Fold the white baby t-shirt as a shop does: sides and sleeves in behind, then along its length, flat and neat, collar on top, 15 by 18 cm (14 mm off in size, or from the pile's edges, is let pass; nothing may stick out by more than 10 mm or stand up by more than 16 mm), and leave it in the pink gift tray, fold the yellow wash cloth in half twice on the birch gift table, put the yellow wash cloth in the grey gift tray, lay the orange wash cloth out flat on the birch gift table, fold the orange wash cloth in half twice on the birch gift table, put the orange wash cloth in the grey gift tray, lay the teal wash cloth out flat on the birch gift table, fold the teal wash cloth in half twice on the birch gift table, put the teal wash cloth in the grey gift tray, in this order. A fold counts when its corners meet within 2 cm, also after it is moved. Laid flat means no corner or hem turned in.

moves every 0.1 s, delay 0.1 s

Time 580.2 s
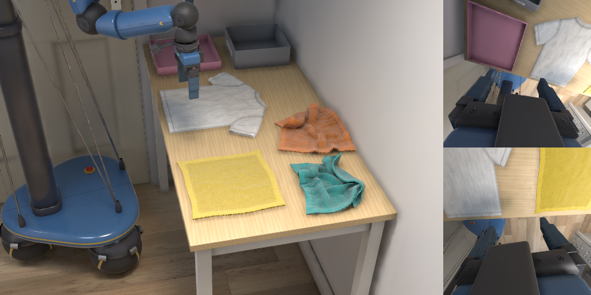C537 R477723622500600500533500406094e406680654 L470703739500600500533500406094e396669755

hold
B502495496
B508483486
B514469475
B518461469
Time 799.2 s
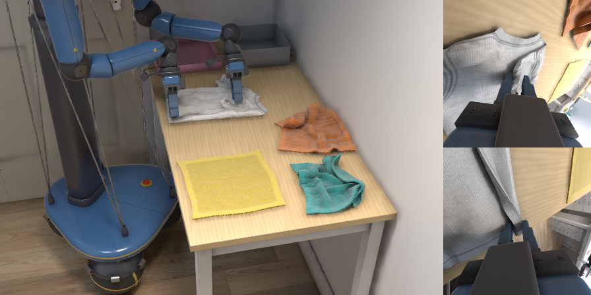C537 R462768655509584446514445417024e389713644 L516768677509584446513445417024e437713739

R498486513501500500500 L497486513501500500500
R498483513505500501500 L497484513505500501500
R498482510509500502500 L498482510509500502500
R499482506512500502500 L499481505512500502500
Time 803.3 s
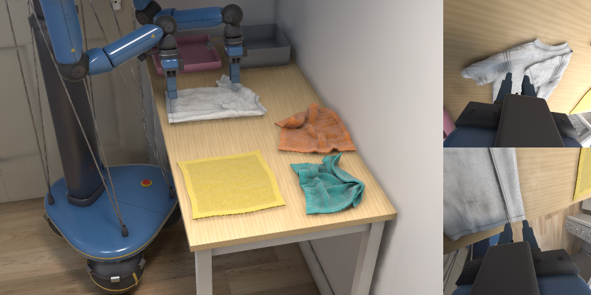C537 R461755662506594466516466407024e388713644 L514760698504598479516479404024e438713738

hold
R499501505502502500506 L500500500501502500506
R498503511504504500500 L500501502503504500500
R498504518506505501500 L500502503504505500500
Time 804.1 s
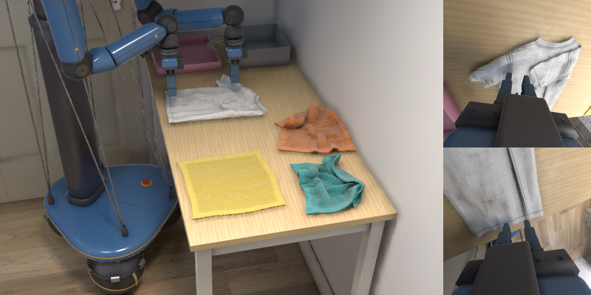C537 R459758676502598481502481402030e391713646 L514761700502599489502489401024e440712737

R497508530511508500500 L499502506506508501500
R497507528510508500500 L499502505506508500500
R497506525508507500500 L499502504505507500500
R498505520507506500500 L500501503504506500500
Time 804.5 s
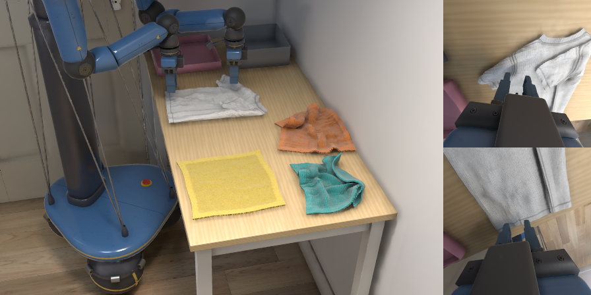C537 R459761687501600494491494401030e392713647 L513762702500600496491496400030e441712737

R499503514505504501500 L500501502503504500500
R499501507503502500500 L500501502502502500500
L500500501
hold
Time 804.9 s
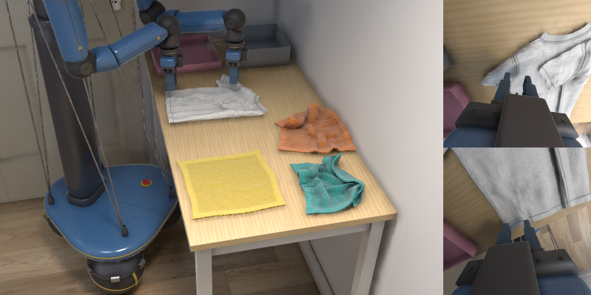C537 R458762692500600500486500401030e393713647 L513762703500600500486500401030e441712736

hold
B500500501
B501496510
B502490526
B503483544
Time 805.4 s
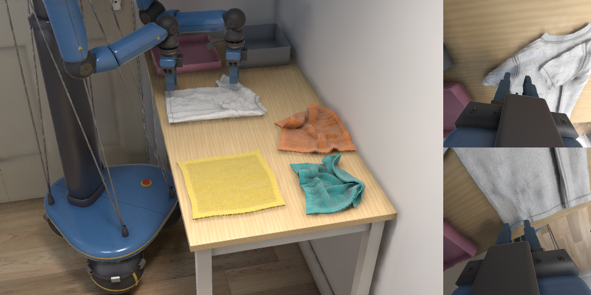C537 R458762692500600500487500401030e393713646 L513762704500600500487500401030e441712736

B504479555
B505477560
B505478559
B504481551
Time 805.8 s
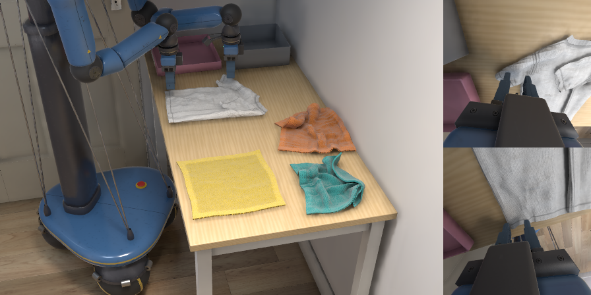C537 R457762694500600500503500400030e400713639 L510762715500600500503500400030e433712735

B503486538
B501493520
hold
hold
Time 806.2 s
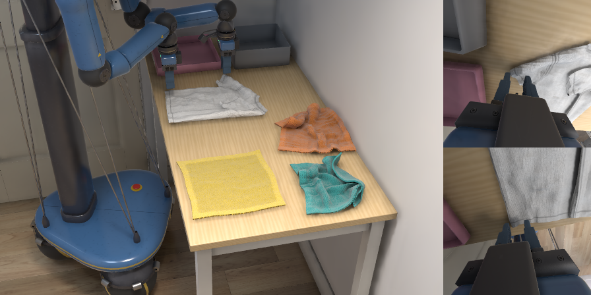C537 R456762696500600500515500401030e406713634 L506762722500600500514500401030e428712734

hold
hold
hold
hold
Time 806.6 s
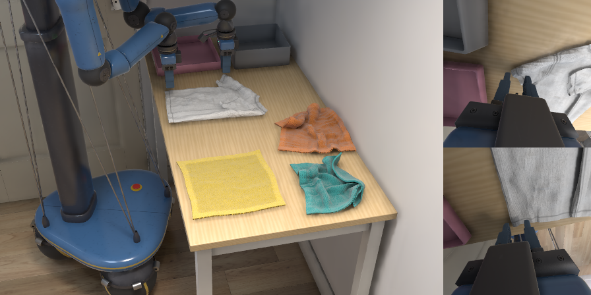C537 R456762697500600500514500401030e406713635 L506762723500600500514500401030e428712734

R500502499 L501502499
R501505499 L501505499
R501508498 L502508498
R501511497 L502510497
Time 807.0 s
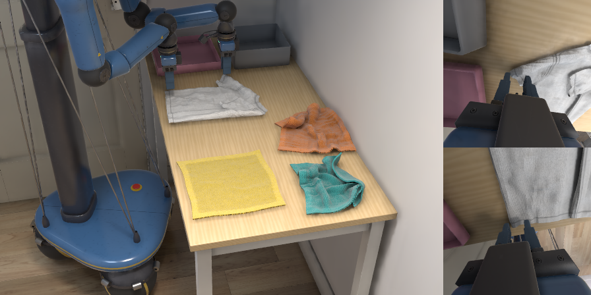C537 R456763696500600500514500401030e406713635 L506763722500600500514500401030e428712734

R501513497 L502513497
R501514498 L502514498
R500514499 L501513499
R500512500 L500511500
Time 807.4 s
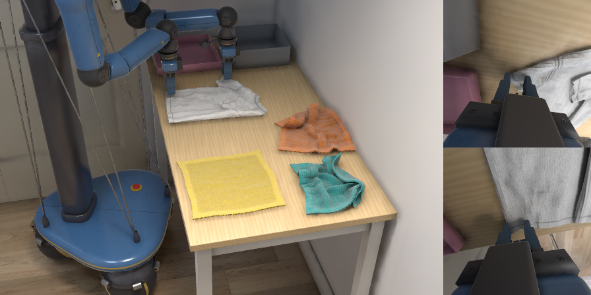C537 R457769695500600500514500401030e405713634 L507769721500600500514500401030e429712734

R500509500 L500509500
R500506500 L499507500
R500503500
L499503500
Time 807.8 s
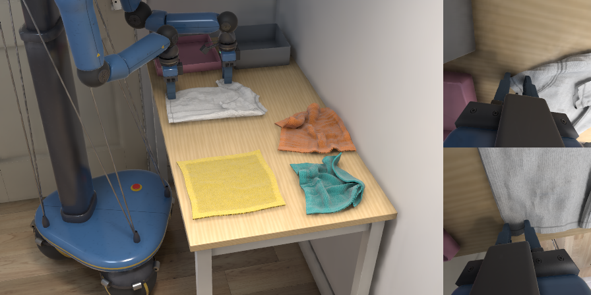C537 R457773695500600500514500401031e405713634 L508773721500600500514500401030e429712734

hold
hold
R500502500500500501497 L499503500500500501497
R500502500500500501508
hold
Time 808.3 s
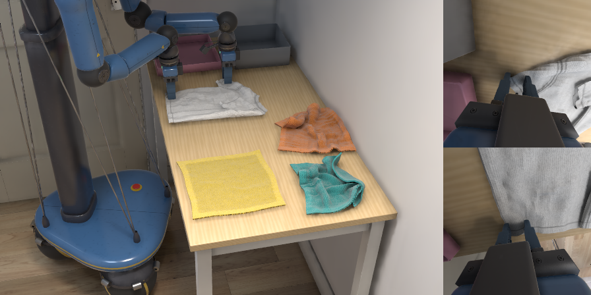C537 R457773695500600500514500401031e405713634 L507773721500600500514500401030e429712734

hold
R500502500500500500497 L500503501500500500497
hold
L499503501501500500497
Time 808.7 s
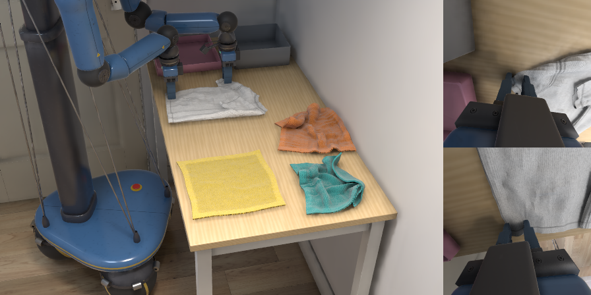C537 R457773695500600500514500401028e405713634 L508773721500600500514500401024e429712734

R500502500500500500508
R500502500500500500497 L499503500500500501497
hold
L499503501500500501497
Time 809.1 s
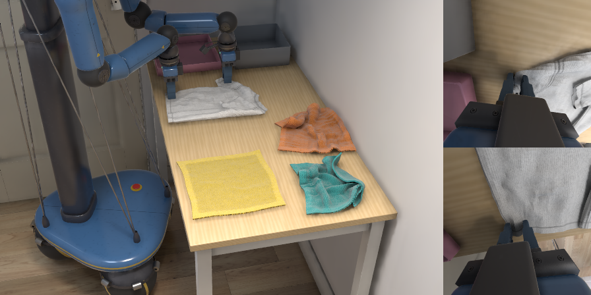C537 R457773695500600500514500401026e405713634 L508773721500600500514500401019e429712734

R500502500500499500508
L499503501500499500497
R500502500500500500497
L500503501501500501497
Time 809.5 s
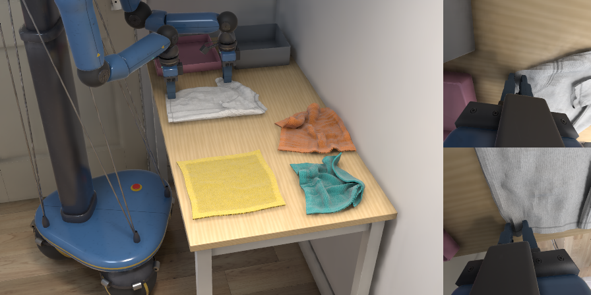C537 R457773695500600500515500401023e405713634 L507773721500600500515500401014e428712734

hold
R500502500500500500508 L499503500500500500497
R500502500500500500497
L499503501500500500497
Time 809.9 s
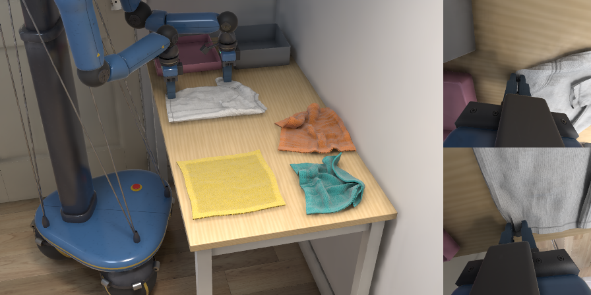C537 R457773695500600500515500401021e405713634 L507773721500600500515500401007e429712734

hold
R500502500500500501508
R500502500500500501497
hold
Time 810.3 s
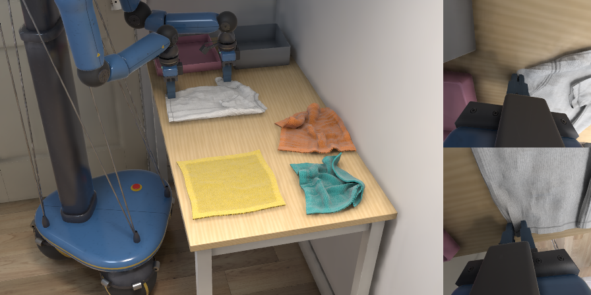C537 R457773695500600500515500401018e405713634 L507773721501600500515500401003e428712734

hold
R500502500500500500508
hold
R500502500500500500497
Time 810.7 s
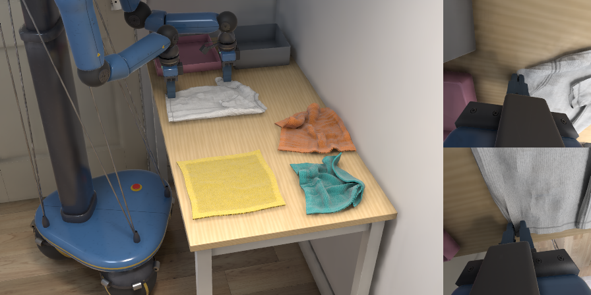C537 R457773695500600500515500401015e405713634 L507773721501600500515500401003e428712734

hold
hold
R500502499500500500497
hold
R500502500500500500497
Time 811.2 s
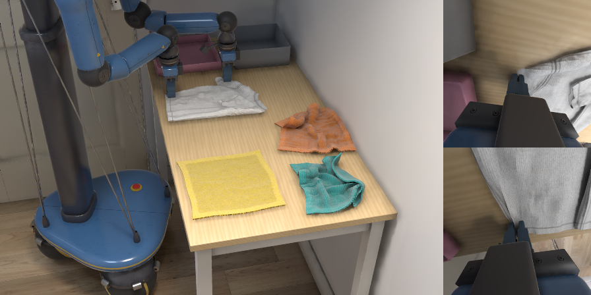C537 R457773695500600500515500401009e405713634 L507773721500600500515500401003e428712734

hold
hold
hold
hold
R500500500502500501497 L500498498502500501500
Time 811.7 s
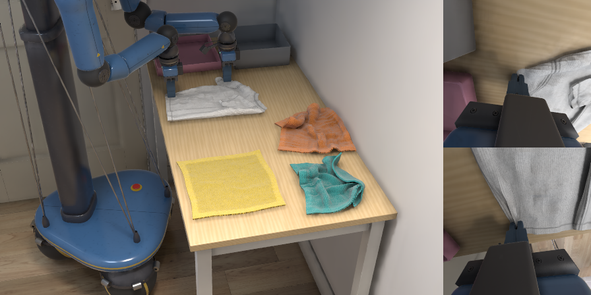C537 R457773695500600500515500401004e405713634 L507773721500600500515500401003e428712734

R500499499503500501500 L500493497503500500500
R500498499504500500500 L501489495504500500500
R500497498504500500507 L500486494505500500500
R500496498505500501500 L502483491505500499500
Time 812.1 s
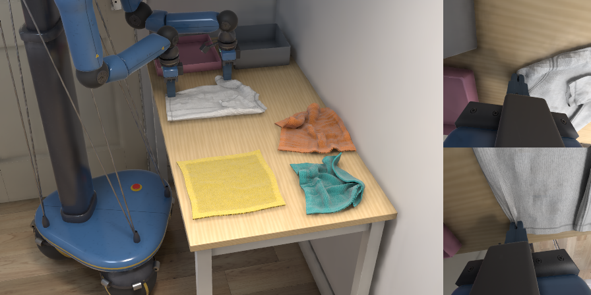C537 R457772695499600505515505401004e404713632 L508768719500600506515506401002e429712733

R500496498505500501500 L501483490505500500500
R500496498505500501500 L502483488505500500500
R501496497506500501500 L503483485506500500500
R501496497506500501500 L503484483506500499500
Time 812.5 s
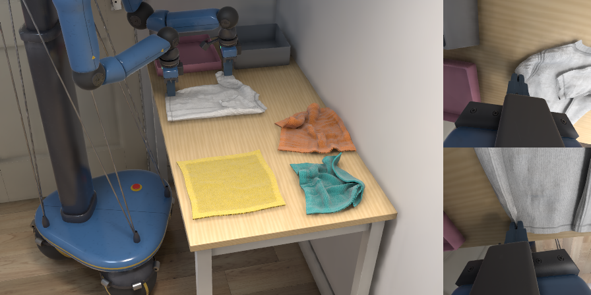C537 R457771694498599512515512402004e402713630 L508762715501599513515512402002e431711731

R501495496506500501500 L502485481506500499500
R500495496506500501500 L503486479507500500500
R500496496507501501500 L503488478507500500500
R501497495507501501500 L504491477507500500500
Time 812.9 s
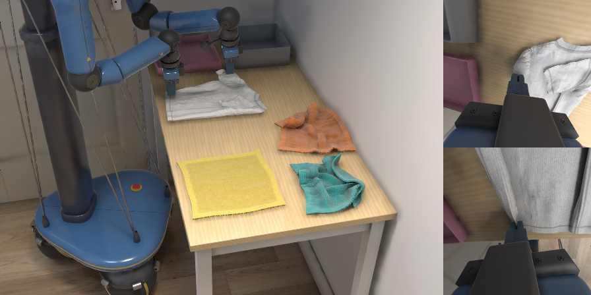C537 R457769692497598522515522404004e399713627 L510755706502597523515522404002e436710726

R501497495507500501500 L504494476507500500500
R501498495507500501500 L504496475507500499500
R500499495507500501500 L503499475507500499500
R500499496507500501500 L503503476507500500500
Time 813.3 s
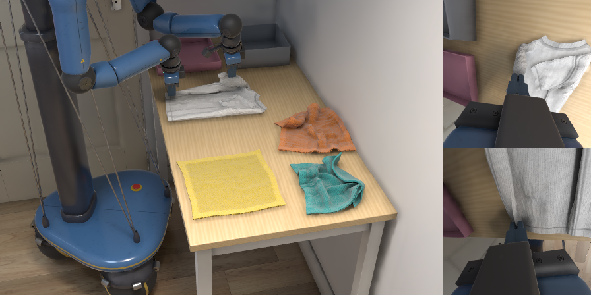C537 R458768690495595532514532406004e396713625 L511753695503594533515533407002e441707719

R501500496506500501500 L504506477506500500500
R501500496506500501500 L504508479506500499500
R501501496506500501500 L503510481506500499500
R500501497506500500500 L502512483506500500500
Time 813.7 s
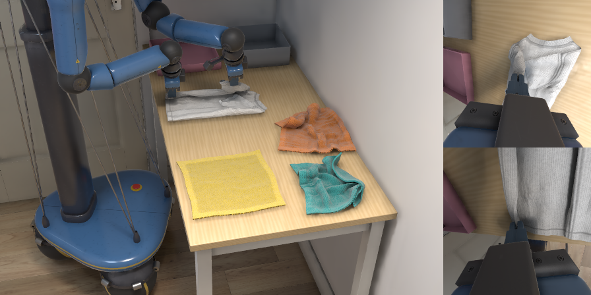C537 R458767688494591541513542410004e393713624 L513756685503590543515542411002e447702710

R500502497506500500500 L502513485506500500500
R500502497506500501500 L502514487505500499500
R500502498505500501500 L502514488505500499500
R500503498505500501500 L502513491505500500500
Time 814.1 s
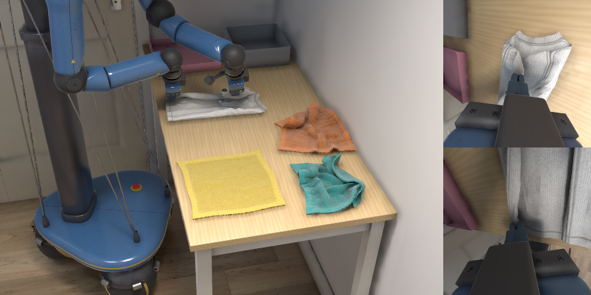C537 R458768687493587549513550414004e390713624 L514762679504586551516550415002e452697702

R500503499504500501500 L501512493504500500500
R500502499504500501500 L501512495503500499500
R500501499503500500500 L501510496503501499500
R500501500502500500500 L500505498
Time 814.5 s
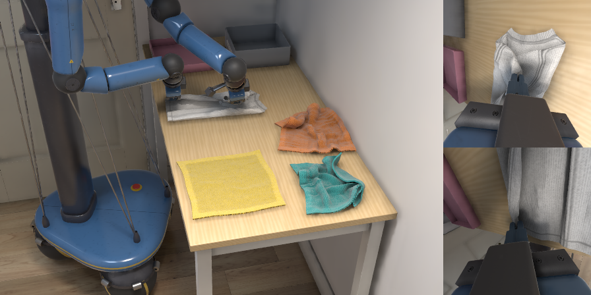C537 R458769686492583555512555417004e389713624 L514767676505582556516555418002e457690695

L499501499500500500500
hold
L500500500
hold
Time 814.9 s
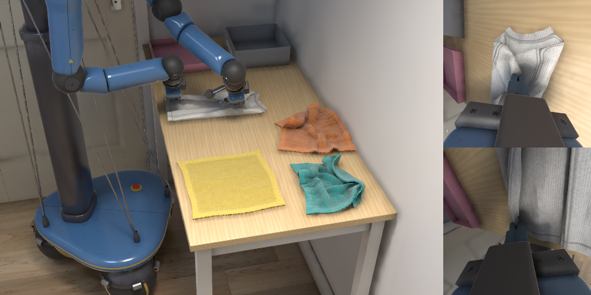C537 R458770686492583556512556418004e389713624 L514768676505582557516556419002e458688693

hold
R500500500500500500520 L500500500500500500522
hold
hold
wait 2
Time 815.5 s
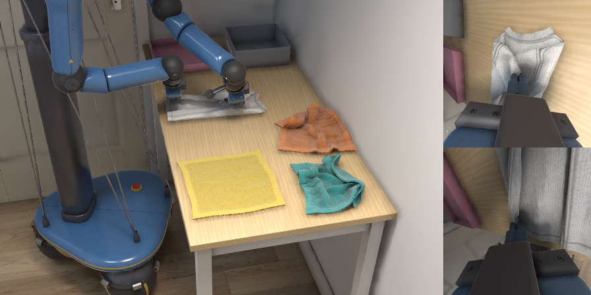C537 R458770686492583555512556418012e389713624 L514768676505582557516556419016e458688693

hold
hold
hold
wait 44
R500496497 L500496497
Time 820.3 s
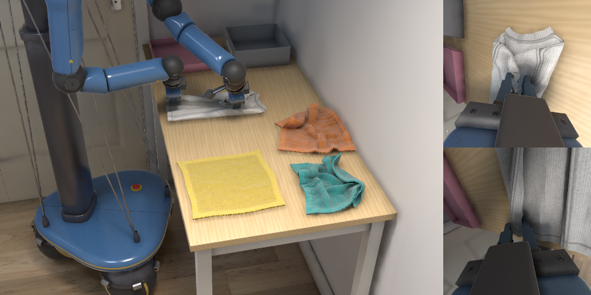C537 R458770686492583556512556418024e389713624 L514768676505582557516556419024e458688693

R500491494 L501491494
R501488490 L502487489
R502486487499500500500 L502485486
R502484486496500497500 L503483488495500501500
